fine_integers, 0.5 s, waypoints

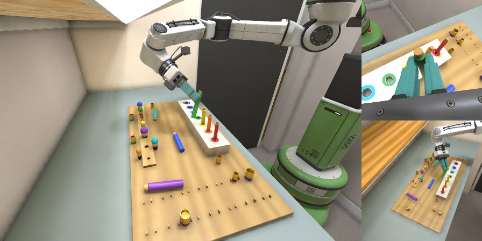R 831 39 1077, -56 59 -58, 45 80 39, 14. Camera 1030 531 1293, -24 -83 -51, -96 28 1
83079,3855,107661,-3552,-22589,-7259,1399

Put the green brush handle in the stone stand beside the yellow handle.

81348,-116,106910,-7119,-20425,-5280,0
